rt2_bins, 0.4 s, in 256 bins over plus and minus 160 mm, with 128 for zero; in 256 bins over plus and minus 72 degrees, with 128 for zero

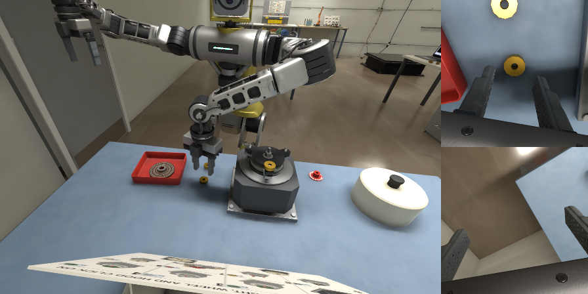R 351 -420 331, 0 0 -100, 7 100 0, 110. L 428 64 62, -1 0 -100, 13 99 0, 44. Base. Camera 875 290 498, -77 -29 -57, -37 93 2

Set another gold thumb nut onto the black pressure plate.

0 128 128 128 128 128 128 0 128 128 122 128 128 128 152 128 128 128
